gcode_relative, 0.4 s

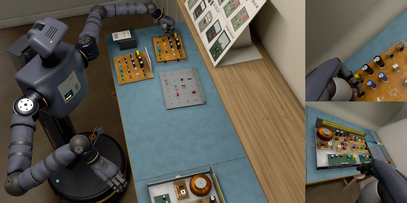R 544 -277 225, 0 0 -100, 100 0 0, 96, tips 15 -12 123, 21 106 124, 4 106 125, -13 107 122, -28 104 102. L 235 782 81, 0 0 -100, -80 -60 0, 0, tips 12 -39 124, 18 -49 125, 6 -44 72, -10 -40 64, -22 -39 58. Base. Camera 1069 -729 1486, -35 53 -77, 87 50 -6

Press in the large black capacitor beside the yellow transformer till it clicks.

T2 G91 G1 X50.9 Y2.3 Z-9.2
T2 M100 (little) 0.8 0.0 1.1
